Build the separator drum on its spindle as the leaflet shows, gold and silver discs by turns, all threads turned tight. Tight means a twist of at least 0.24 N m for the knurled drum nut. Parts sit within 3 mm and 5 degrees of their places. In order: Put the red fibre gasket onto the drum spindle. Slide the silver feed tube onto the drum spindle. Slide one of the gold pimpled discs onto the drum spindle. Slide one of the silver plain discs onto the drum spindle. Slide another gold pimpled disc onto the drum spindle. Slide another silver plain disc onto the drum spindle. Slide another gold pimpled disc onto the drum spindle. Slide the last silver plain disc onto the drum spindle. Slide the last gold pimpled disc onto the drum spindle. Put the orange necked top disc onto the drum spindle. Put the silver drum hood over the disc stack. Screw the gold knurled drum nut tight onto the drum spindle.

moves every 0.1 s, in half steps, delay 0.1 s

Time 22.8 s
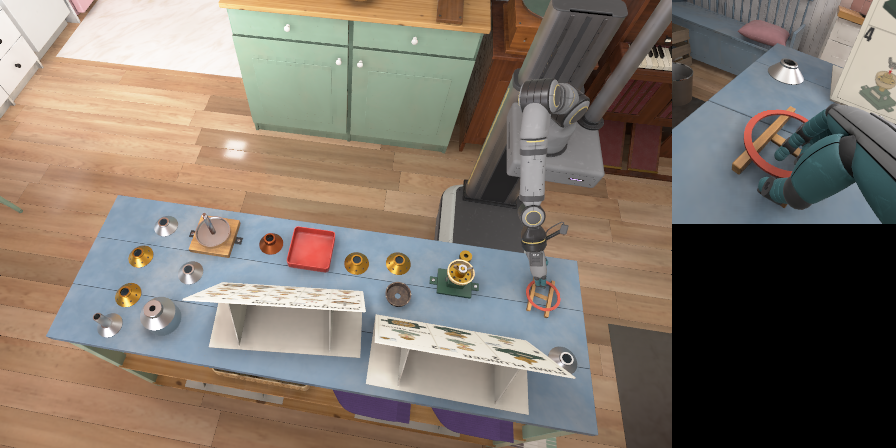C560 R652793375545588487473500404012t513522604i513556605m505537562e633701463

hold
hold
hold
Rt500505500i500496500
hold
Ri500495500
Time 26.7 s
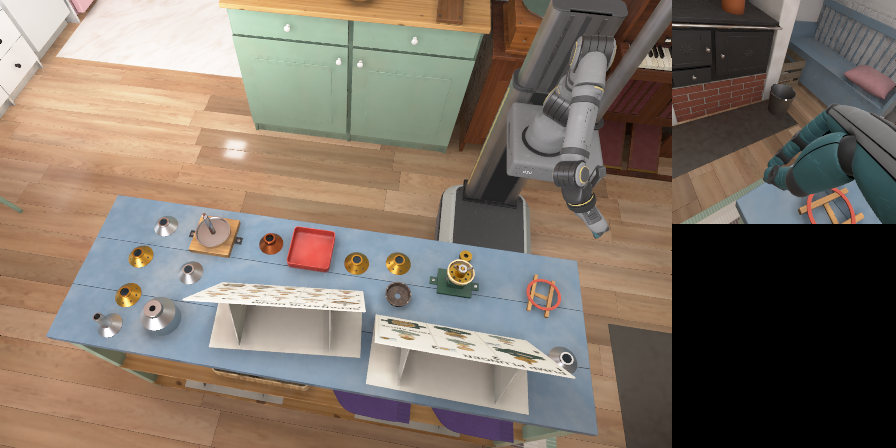C560 R673750394541589521535506407000t513533604i514542605m505537557e660678475

hold
R493512492500506500500
R486522486500512500500t500499499i499502500m500500501
R475542477497524500500t500494500i499509501m500500504
R467558471497534500500t500490501i498513501m500500505
R458572466497542500500t500491501i499512501m500500502
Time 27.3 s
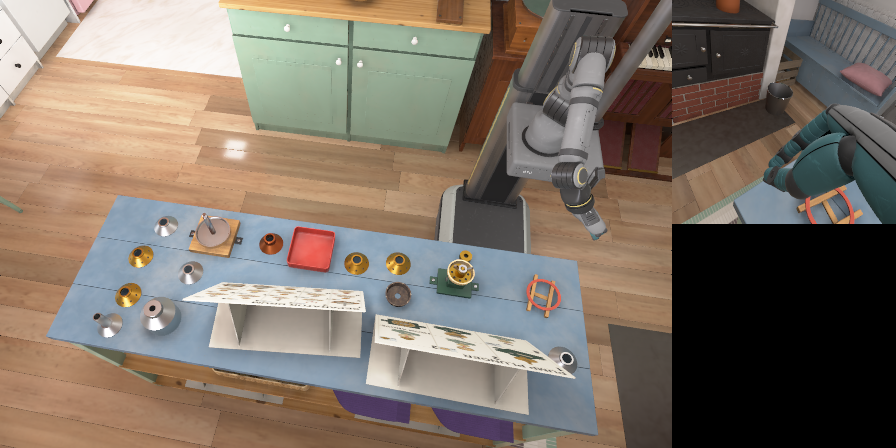C560 R671753392543589518529505405000t513530604i514547605m505537559e659679474

R455578464496546499500i499507500m500500502
R453582462496548499500
R453582460494550501500
R453582460496550502500
R453582460496550502500
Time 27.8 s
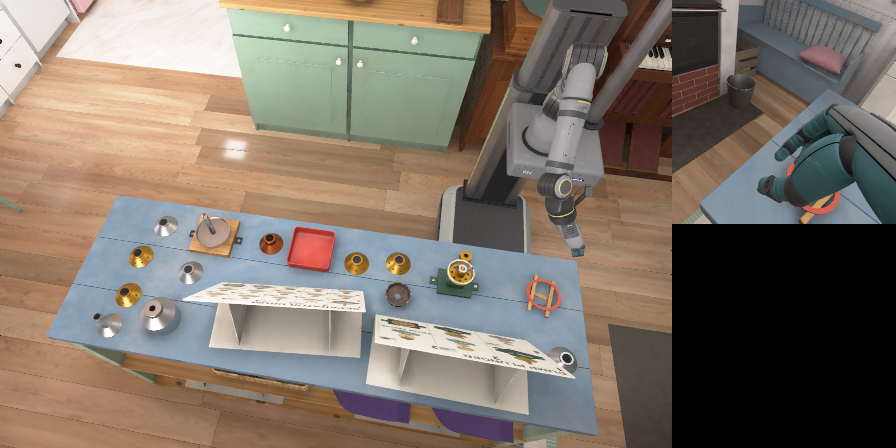C560 R664765386546588505504503400011t513523605i513556605m505537562e654681471

R455580461497548500500
R458576463496546499500
R464564468497538500500
R472550475497530500500
R481530482499520502500
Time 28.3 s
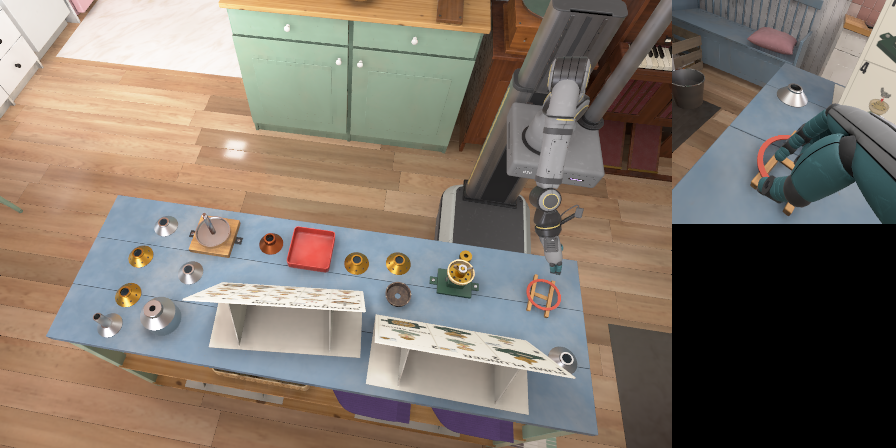C560 R656780378545588487472501404012t513522605i513556605m505537562e644689466

hold
hold
hold
hold
hold
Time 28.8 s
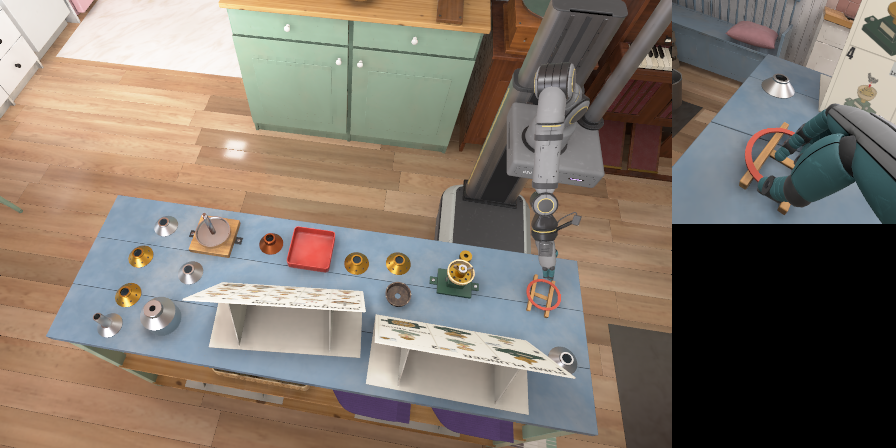C560 R654783377544589484466500406012t513522605i513556605m505537562e640692466

hold
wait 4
R495518491
R492536488500498497500
R490550487
R490552487
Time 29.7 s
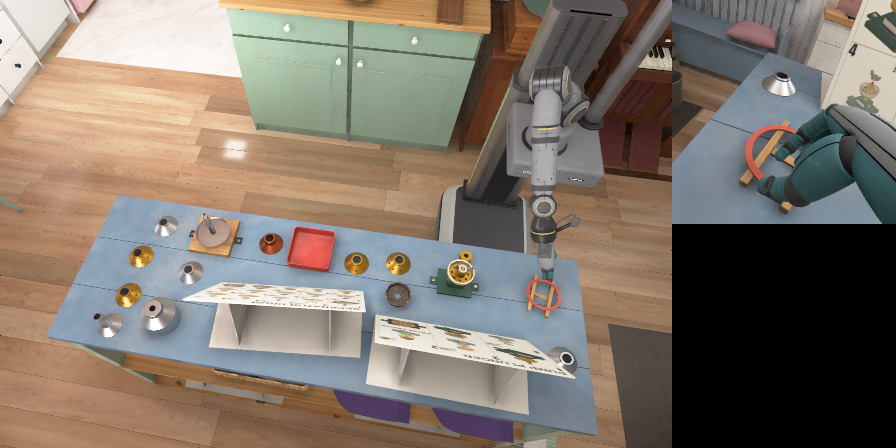C560 R654786377544588484466500406012t513522605i513556605m505537562e638694466

R493548489
R495540491
hold
R497516495
hold
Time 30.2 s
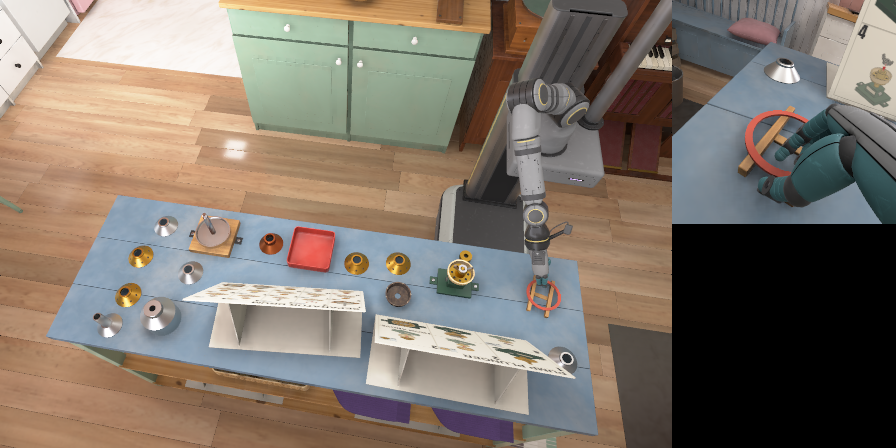C560 R653793375545588484467500406012t513522605i513556605m505537562e627705467

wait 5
R497502497
hold
hold
R497504497
R497504497502500501500
hold
hold
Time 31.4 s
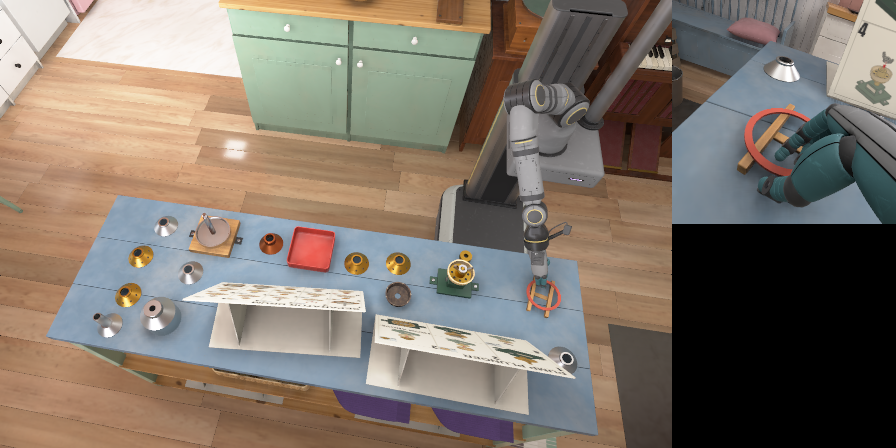C560 R653794376544588484467500406012t513522605i513556605m505537562e626706467

hold
Rt500505500i500497500
Rt500507500i500495500
Ri500494500
Rt500506500i501494500
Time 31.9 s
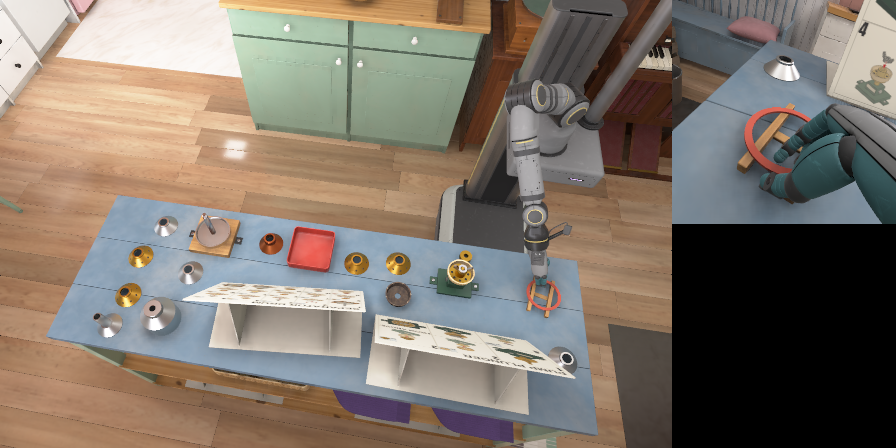C560 R653794376544588484467500406004t513528605i513552606m505537562e627706467

Rt500506500i501494500
Rt500506500i501494500
Rt500502499i500497499
Rt501505498i501495498m500500499
Rm500500497
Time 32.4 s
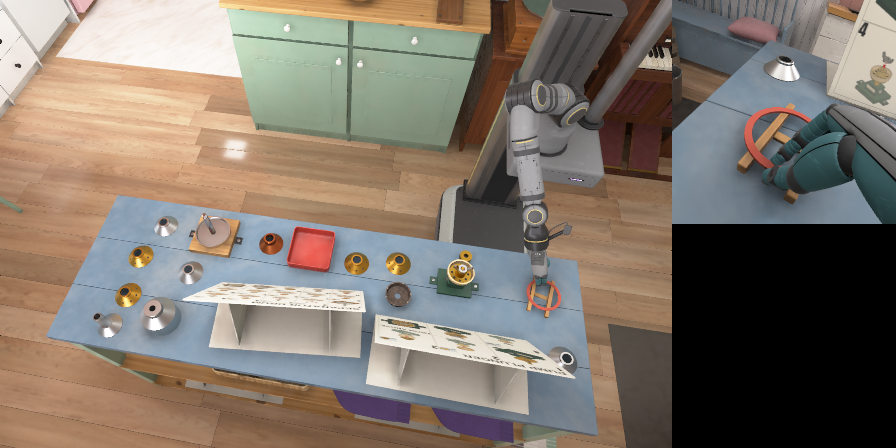C560 R653794376544588484467500406000t513531605i513548606m505537562e627706467

Rt501507498i501494498
Rt500506498m500500497
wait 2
R498498496
R498492496
R498488496
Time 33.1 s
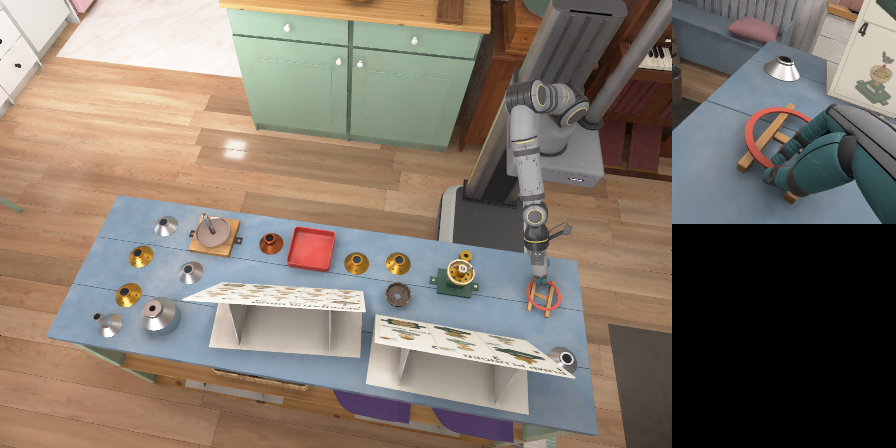C560 R653794376544588484467500406000t513532605i513548606m506537558e627706467

R498484496
R498484496
R498484496
hold
hold
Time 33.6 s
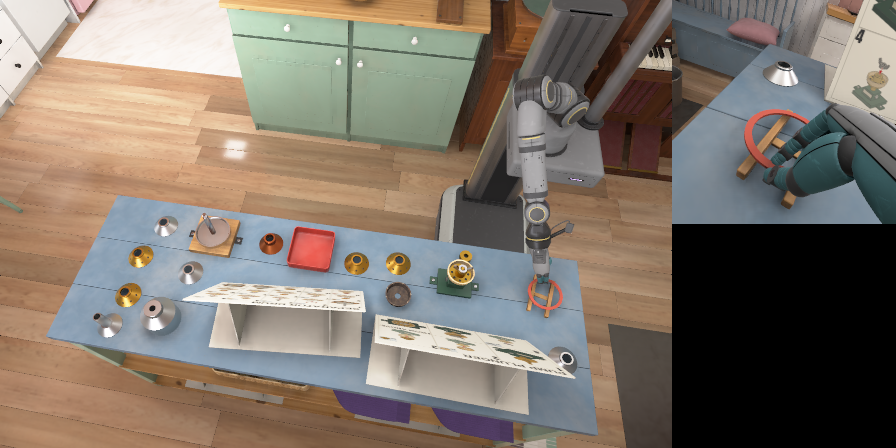C560 R653790376544588484466500406000t513532605i513548606m506537558e631701466

hold
hold
hold
R498488496
R501474498500496500500
R511454506500488500500
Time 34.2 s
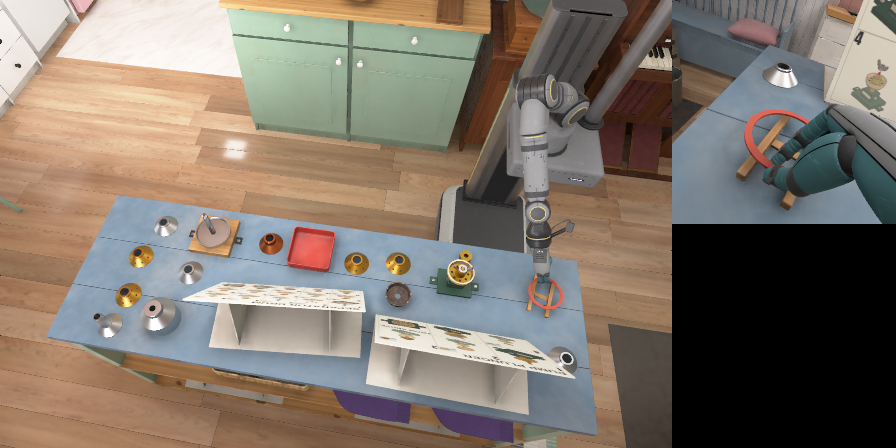C560 R653790376544588484467500406000t513532605i513548606m506537558e633698465

R520438516503476500500
R531420525503466500500
R540408533506456499500
R547402540506452499500
R552402544507448501500
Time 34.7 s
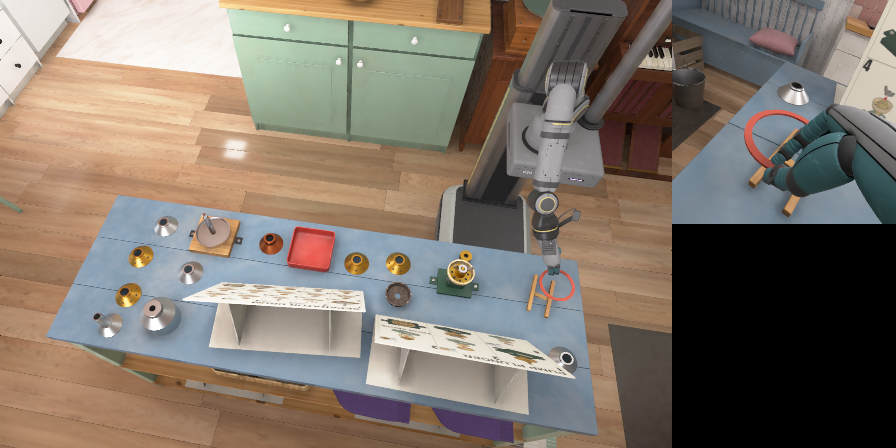C560 R658777380546589493484501401000t513532605i513548606m506537558e650685467

R553402545507448501500
R553402545507446501500
R550402543507448501500
R549406542506450499500
R542422534506458499500
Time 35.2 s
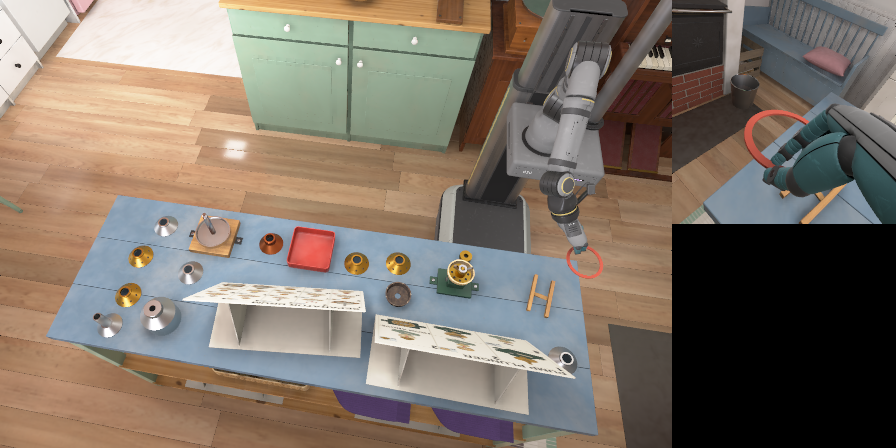C560 R668758389544589511516504401000t513532605i513548606m506537558e659679473

R533440526504466498500
R522462515503478500500
hold
hold
hold
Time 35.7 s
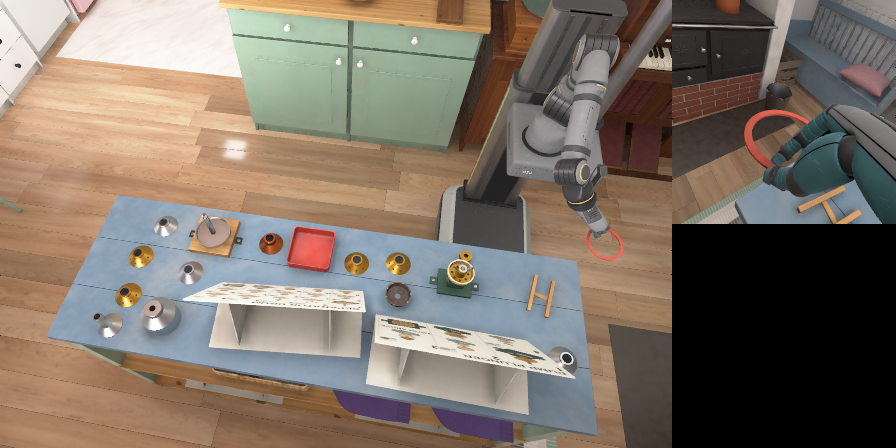C560 R673748394541589520533506406000t513532605i513548606m506537558e662678476

R500502497501498498500
hold
hold
hold
hold
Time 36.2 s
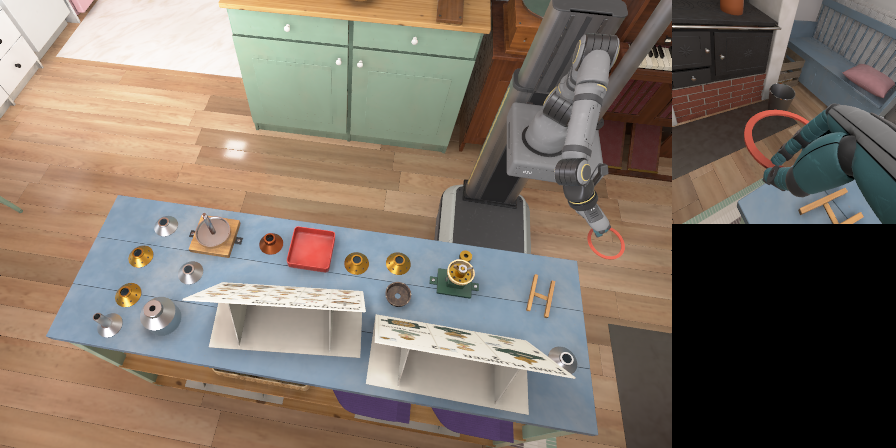C560 R673748394542588521534506406000t513532605i513548606m506537558e662678475

B500498500
B500494501
B501490501
B501485501
B501481502
B501476502
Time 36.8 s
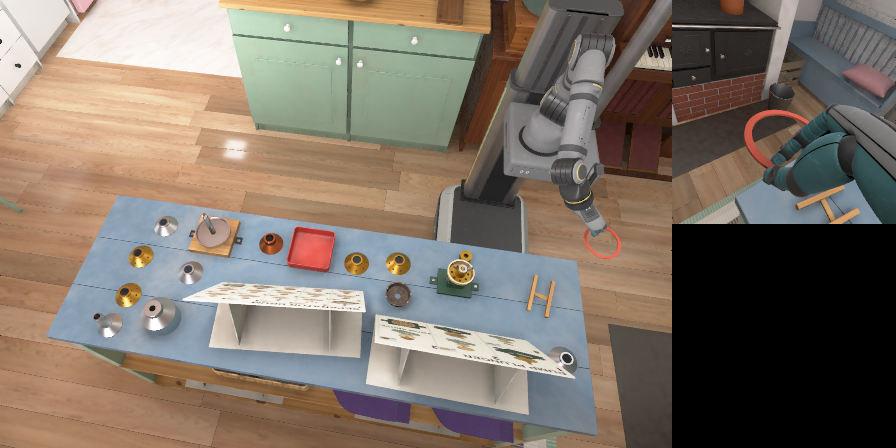C560 R669748395542588521534506406000t513532605i513548606m506537558e656678476

B501472503
Rt502506499m500500499 B502468503
B502464504
B502460504
B502456504
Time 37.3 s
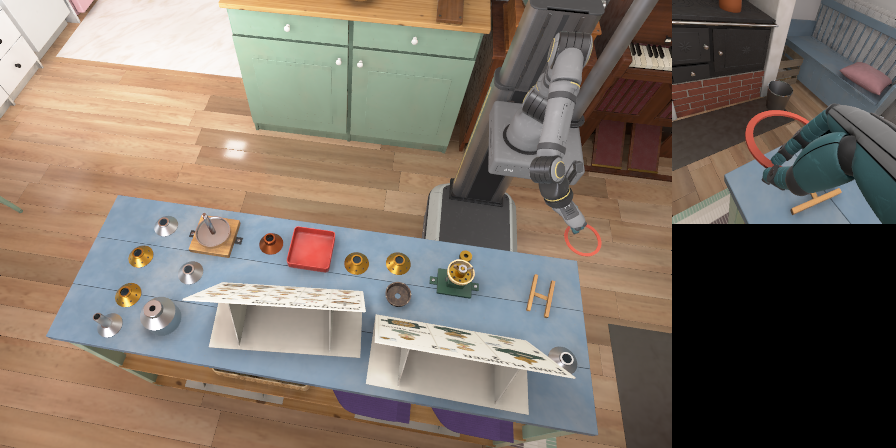C560 R656748397541588522535506407000t514532605i513548606m506537558e640678478

R497502497 B503453504
B503449505
B503445505
Rt499506498 B503441506
B504439506
